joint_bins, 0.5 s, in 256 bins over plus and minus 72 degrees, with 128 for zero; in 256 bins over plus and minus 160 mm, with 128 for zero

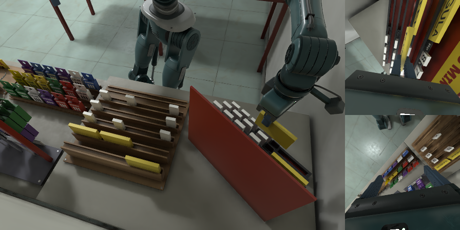R joints 114 9 -89 85 -67 97 -103, 416 26 374, 0 0 -100, 0 100 0, 110. L joints 81 112 -82 78 93 -91 -126, 189 705 224, -1 -1 -100, 100 -5 -1, 10. Torso joints 445. Base. Camera 548 776 695, -33 -44 -84, -76 65 -4

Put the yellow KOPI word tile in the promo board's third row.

128 128 128 128 128 128 128 255 126 109 104 78 144 147 94 0 128 128 128 128
